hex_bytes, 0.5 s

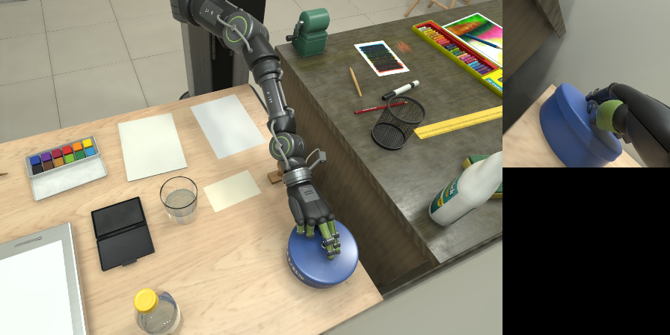R 199 649 262, 15 84 -53, 29 -55 -78, 12, tips 24 76 94, 28 100 110, 8 108 111, -12 47 55, -25 46 51. Camera 688, 6 82 56, 100 -8 0

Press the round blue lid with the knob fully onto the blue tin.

7F98007FF800800801A278137F580B80B80F7EE800800800800800800800800800
